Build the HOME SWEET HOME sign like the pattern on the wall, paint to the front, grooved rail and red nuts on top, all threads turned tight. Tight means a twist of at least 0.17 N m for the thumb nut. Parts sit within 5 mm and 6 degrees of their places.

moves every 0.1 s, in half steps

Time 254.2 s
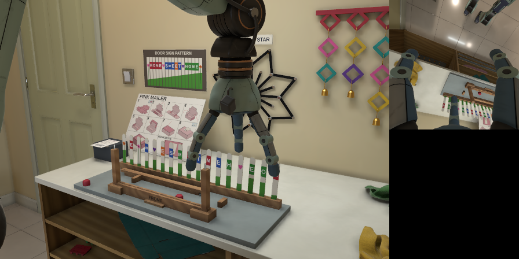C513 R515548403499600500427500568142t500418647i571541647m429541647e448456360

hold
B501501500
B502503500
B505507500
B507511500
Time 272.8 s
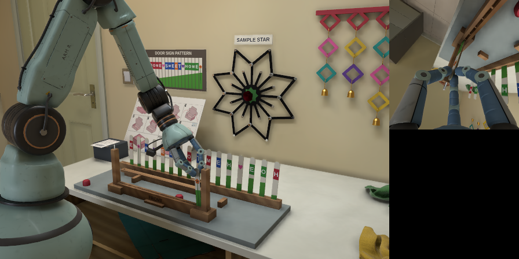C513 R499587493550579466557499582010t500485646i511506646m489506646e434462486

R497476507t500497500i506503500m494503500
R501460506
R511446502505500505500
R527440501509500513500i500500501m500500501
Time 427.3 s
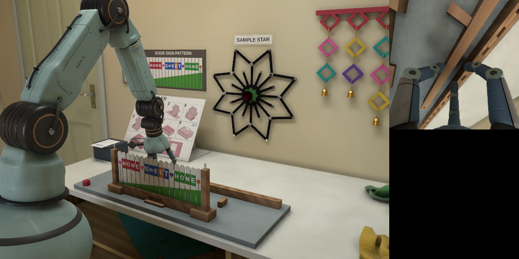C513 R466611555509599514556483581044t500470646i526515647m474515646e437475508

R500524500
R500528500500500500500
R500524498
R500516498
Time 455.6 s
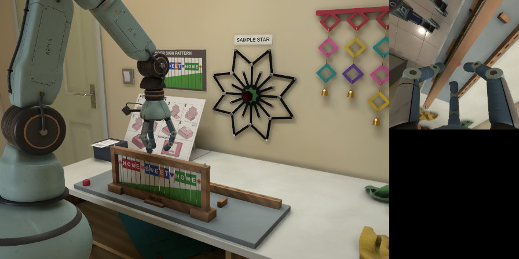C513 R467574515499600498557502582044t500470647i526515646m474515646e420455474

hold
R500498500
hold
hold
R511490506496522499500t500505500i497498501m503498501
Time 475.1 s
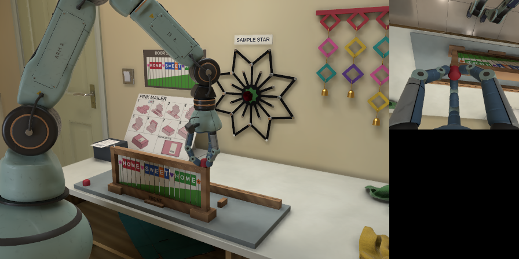C513 R505578488499600500454500589020t500482646i517509646m485509646e440461473

R500500500500610500500
R500500500500610500500
R500500500500610500500
R500500500500610500500
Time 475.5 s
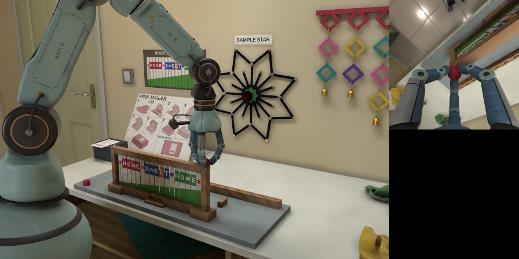C513 R505578488499600499533501594020t500483646i517509646m485509646e440461473

R500500500502610500500
R500500500502610500500
R500500500500610500500
R500500500500610500500
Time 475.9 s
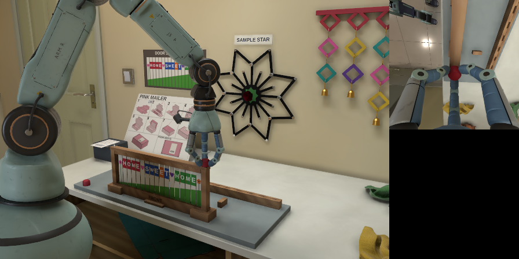C513 R505578488499600499592501540020t500483646i517509646m485509646e440461473

R500500500500610500500t500518491i474488484
R500500500500610500500
R502500500502610500500
R502500500502610500500
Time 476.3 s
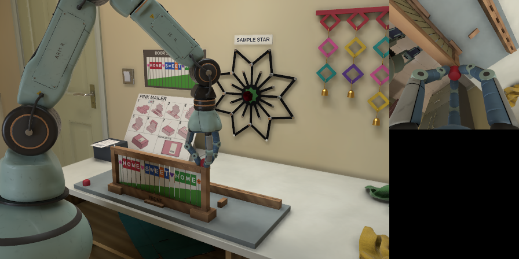C513 R505578488499600500592501461020t500483646i516509646m485509646e440461473

R500500500500610500500
R500500500500608500500
R500500500500608498500
R500500500500610498500
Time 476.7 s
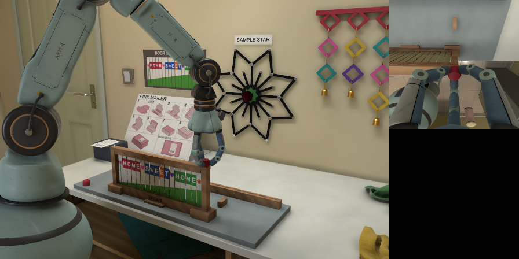C513 R505578488499600500535500406020t500483646i516509646m485509646e440461473

R500500500500612500500
R500500500500610500500
R500500500500610500500
R500500500500610500500
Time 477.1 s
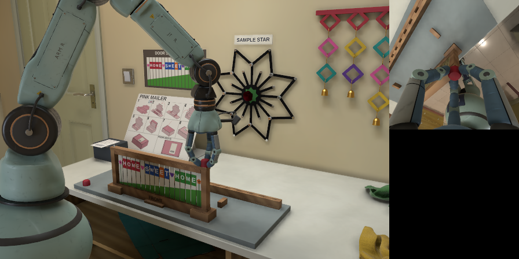C513 R505578488499600500455499411020t500483646i516509646m485509646e440461473

R500500500500610500500i473488483
R500500500500584500500
R500500500500542500500
hold
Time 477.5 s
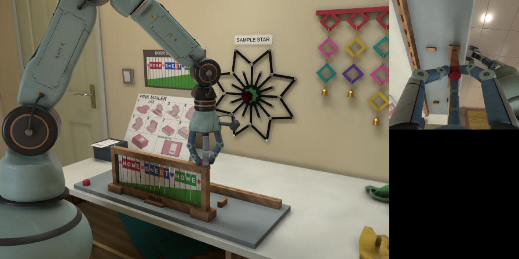C513 R505578488499600501413499451020t500483646i516509646m485509646e440461473

hold
Rt500514494i479491489m519489489
Rt500505498i493497497m507496497
Rt500499500i501500500m499500500
Rt500497500i503502500m498502500
Rt500495500i504503500m496502500
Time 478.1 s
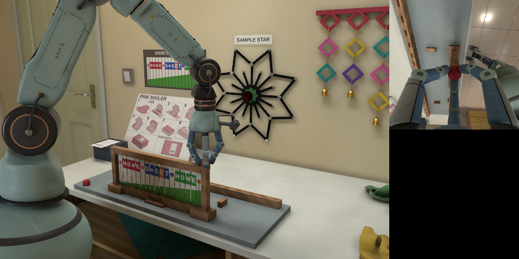C513 R505578488499600500413499451024t500481646i518510646m483510646e440461473

Rt500494500i504503500m495503500
hold
hold
R500498500498494500500
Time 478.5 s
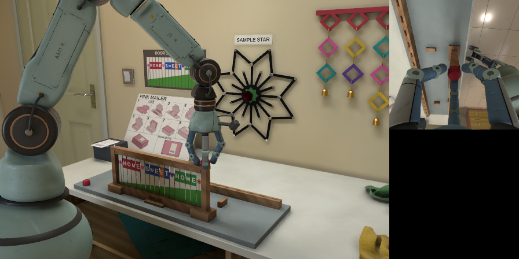C513 R505578488499600500413499451034t500475646i522513646m478513646e440461473

R500498500500456500500
R500500500500414500500
R500500498500396500500
R500500500500392500500
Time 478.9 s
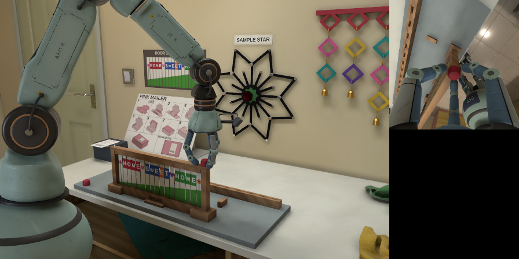C513 R505578488499600500448499414035t500475646i522513647m478513647e440461473

R500500500500392500500
R500500500500392500500
R500500500500392500500
R500500500500392500500
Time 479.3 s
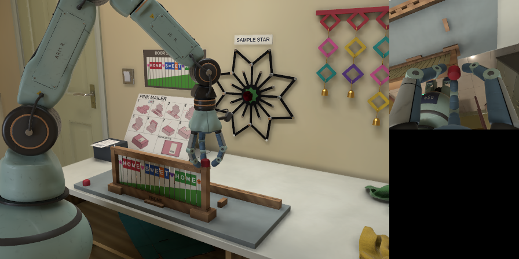C513 R505578488499600499526500403035t500475646i522513647m478513647e440461473

R500500500500390500500
R500500500500392500500
R500500500500392502500
R500498500500392502500
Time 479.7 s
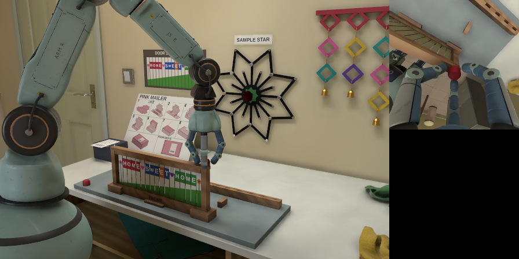C513 R505578488499600500588501452035t500475646i522513647m478513647e440461473

R500500500500390500500
R500500500500390500500
R500500500500392500500
R500500500500394500500
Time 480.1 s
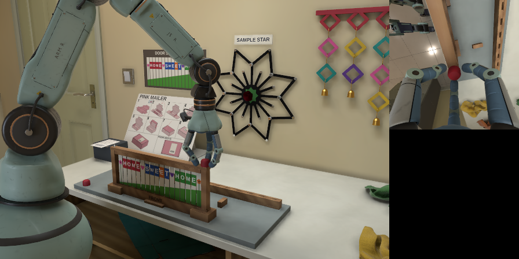C513 R505578488499600500595501531035t500475646i522513647m478513647e440461473

R500500500500392500500
R500498500500392500500
R500498500500392500500
R500500500500392500500
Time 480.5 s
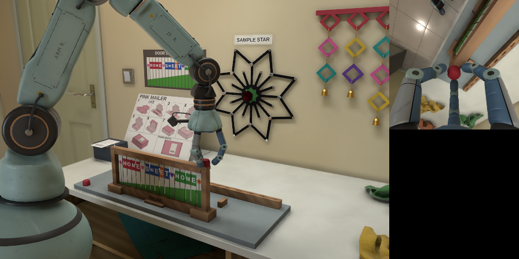C513 R505578488499600500544500590035t500475646i522513647m478513647e439461473

R500500500500390500500
R500500500498392500500
R500500500498392500500
R500500500500392500500
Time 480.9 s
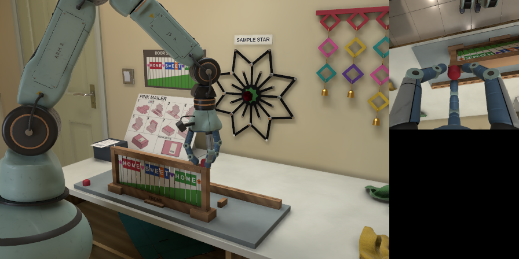C513 R505578488499600499465500594035t500475646i522513647m478513647e439461473

R500500500500392500500
R500500500500390500500
R500500500500390500500
R500500500500398500500
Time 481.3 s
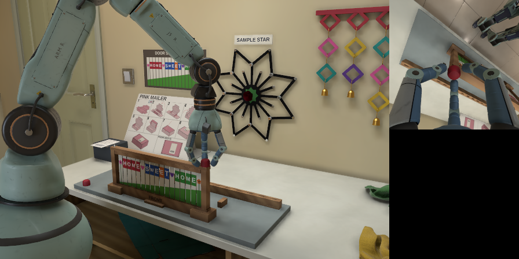C513 R505578488499600500408499539035t500475646i522513647m478513647e439461473

R500500500500432500500
R500500500500466500500
R500500500500488500500
hold
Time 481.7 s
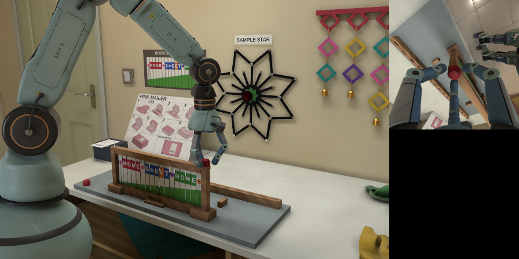C513 R505578488499600500400499507035t500475646i522513647m478513647e439461473

hold
Rt500505500i495497500m505497500
Rt500511500i490494500m510494500
Rt500506500i495497500m505497500
Rt500504498i493496497m507496497
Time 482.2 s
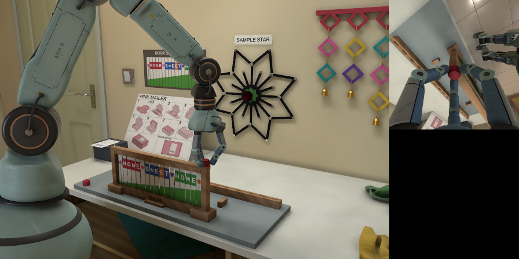C513 R505578488499600500400499507024t500480647i517510647m483510647e439461473

Rt500511494i485491491m515491491
Rt500518490i477487484m523486484
hold
hold
Ri479488487
